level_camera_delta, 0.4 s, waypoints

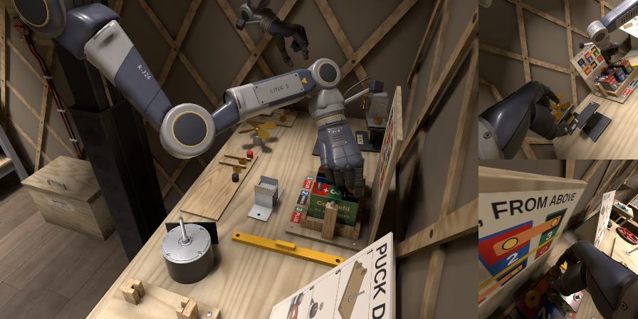R 221 439 515, 27 96 -2, -2 -2 -100, 13, tips 15 27 124, 15 67 125, 6 44 63, -10 41 56, -22 42 51. L 166 313 981, 36 85 -37, -59 52 61, 31, tips 15 -15 125, 15 -78 125, 6 -43 74, -10 -41 66, -22 -39 59. Base. Camera 574, -3 57 82, 100 5 0

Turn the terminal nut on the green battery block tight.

R500501500483405524501t500499500i500501500m500498507r500499504l501498505 L501500500500500500499t500501500i500500500m500499499r500500499l500500499 B500500500
